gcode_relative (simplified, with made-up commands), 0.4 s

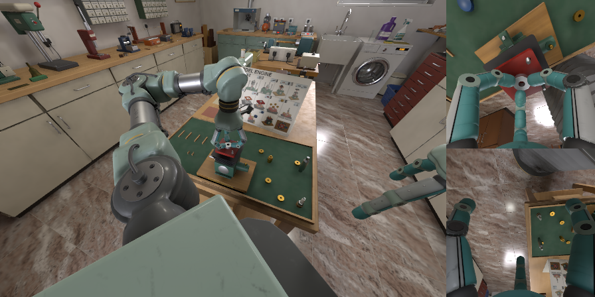R 383 -2 292, 0 0 -100, 0 100 0, 142, tips 0 -82 147, 71 41 147, -71 41 147. L 291 404 160, -1 -2 -100, 56 -83 1, 22, tips 0 20 133, 15 -9 133, -17 -10 133. Base. Head 59 45. Camera 67 72 538, 37 61 -70, 85 -52 0

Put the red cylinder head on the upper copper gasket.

T2 G91 G1 X0.0 Y0.0 Z0.0 A0.0 B0.0 C0.0 S34.1
T2 M100 (thumb) 0.0 7.5 0.6
T2 M100 (index) 7.6 -4.9 0.5
T2 M100 (middle) -7.0 -4.4 1.0
